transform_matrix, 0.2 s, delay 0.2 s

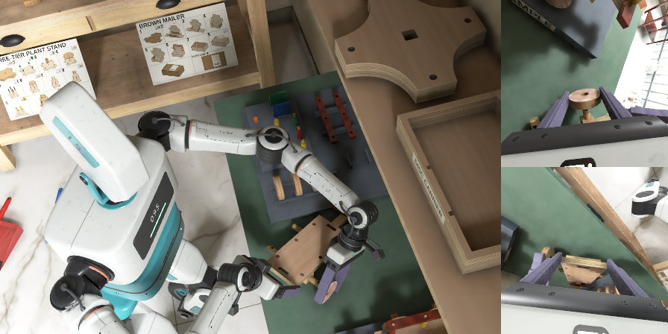R 425 31 86, 22 47 -86, -91 42 0, 110. L 556 37 48, -24 -51 -83, -35 -75 56, 74. Base. Camera 735 -601 1587, -27 52 -81, 95 30 -12
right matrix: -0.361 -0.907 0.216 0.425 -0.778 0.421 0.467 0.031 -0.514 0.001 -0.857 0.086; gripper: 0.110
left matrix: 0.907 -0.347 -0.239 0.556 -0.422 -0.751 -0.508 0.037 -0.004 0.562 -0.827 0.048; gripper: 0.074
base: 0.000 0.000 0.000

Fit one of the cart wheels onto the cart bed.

right matrix: -0.361 -0.907 0.217 0.425 -0.776 0.421 0.469 0.031 -0.517 0.001 -0.856 0.086; gripper: 0.100
left matrix: 0.906 -0.351 -0.236 0.557 -0.423 -0.752 -0.506 0.038 0.000 0.558 -0.830 0.046; gripper: 0.063
